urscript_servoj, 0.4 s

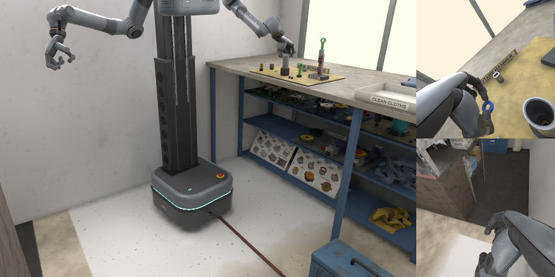R joints -41 1 80 114 58 -86 40, -13 -620 1003, 55 32 -77, -13 -88 -46, 22, tips 17 19 107, 26 73 109, 6 44 75, -13 40 66. L joints -52 52 3 125 3 -70 104, 261 533 937, 0 1 -100, -23 -97 -1, 10, tips 17 -27 108, 25 -62 110, 6 -44 67, -13 -41 59. Torso joints 810. Base. Camera 1404 -1008 1242, -71 58 -40, 64 77 -2
servoj([-0.7107, 0.0170, 1.3911, 1.9924, 1.0104, -1.4951, 0.6934]) # right
rq_move(196) # right
set_thumb([0.017, 0.019, 0.107]) # right
set_index([0.026, 0.073, 0.109]) # right
set_middle([0.006, 0.044, 0.075]) # right
set_ring([-0.013, 0.040, 0.066]) # right
servoj([-0.9055, 0.9152, 0.0600, 2.1884, 0.0442, -1.2276, 1.8163]) # left
rq_move(229) # left
set_thumb([0.017, -0.027, 0.108]) # left
set_index([0.025, -0.062, 0.110]) # left
set_middle([0.006, -0.044, 0.067]) # left
set_ring([-0.013, -0.041, 0.059]) # left
set_torso([0.810])
set_base([0.000, 0.000, 0.0000])

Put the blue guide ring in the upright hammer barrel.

servoj([-0.7098, 0.0165, 1.3900, 1.9915, 1.0093, -1.4939, 0.6927]) # right
rq_move(195) # right
set_thumb([0.017, 0.018, 0.107]) # right
servoj([-0.6955, 0.9276, -0.0362, 2.3361, 0.0899, -1.6096, 1.8990]) # left
rq_move(255) # left
set_thumb([0.019, -0.038, 0.103]) # left
set_index([0.024, -0.049, 0.103]) # left
set_middle([0.006, -0.044, 0.064]) # left
set_ring([-0.013, -0.042, 0.058]) # left
set_base([0.000, 0.000, 0.0004])
